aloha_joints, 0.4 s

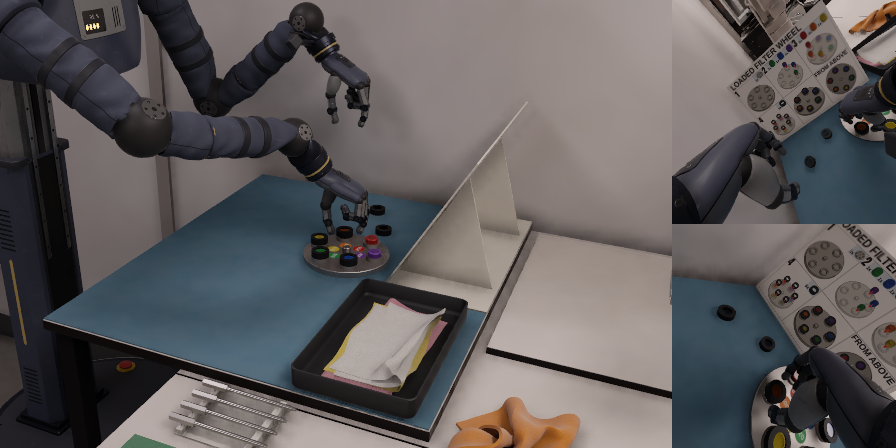R joints 52 -5 -86 60 24 -51 51, 543 160 39, 0 0 -100, 88 48 0, 26, tips 15 19 124, 15 75 125, 7 44 74, -10 40 66, -22 40 59. L joints 8 21 11 124 24 -96 4, 475 327 209, 0 0 -100, -100 -1 0, 27, tips 15 -18 125, 15 -76 126, 6 -43 74, -10 -40 66, -22 -39 59. Torso joints 770. Base. Camera 1059 -1116 670, -35 84 -41, 92 40 2
[0.131, 0.374, 0.191, 2.158, 0.411, -1.668, 0.065, 0.28, 0.015, -0.018, 0.125, 0.015, -0.076, 0.126, 0.006, -0.043, 0.074, -0.010, -0.040, 0.066, -0.022, -0.039, 0.059, 0.910, -0.089, -1.493, 1.047, 0.426, -0.896, 0.898, 0.27, 0.015, 0.019, 0.124, 0.015, 0.075, 0.125, 0.007, 0.044, 0.074, -0.010, 0.040, 0.066, -0.022, 0.040, 0.059, 0.770, 0.000, 0.000, 0.000]

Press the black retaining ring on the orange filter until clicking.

[0.131, 0.374, 0.191, 2.158, 0.412, -1.668, 0.065, 0.28, 0.015, -0.018, 0.124, 0.015, -0.076, 0.126, 0.006, -0.043, 0.074, -0.010, -0.040, 0.065, -0.021, -0.039, 0.060, 0.921, -0.079, -1.483, 1.081, 0.433, -0.925, 0.897, 0.27, 0.015, 0.018, 0.124, 0.015, 0.075, 0.125, 0.007, 0.044, 0.074, -0.010, 0.041, 0.066, -0.021, 0.040, 0.059, 0.770, 0.000, 0.000, 0.000]
